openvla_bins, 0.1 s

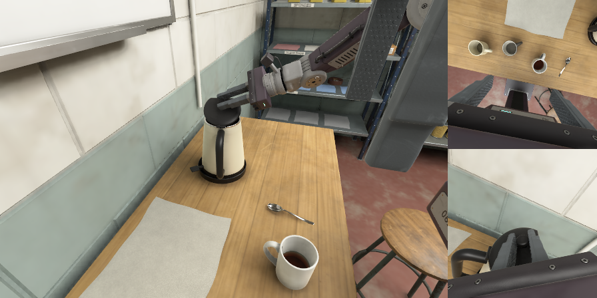R -5 -146 693, -88 21 43, -3 -92 38, 24. L 127 -32 193, 1 82 57, 31 -55 78, 110. Camera 555, -1 -82 -57

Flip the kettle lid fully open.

127 129 124 140 125 122 47 128 128 128 128 128 128 255
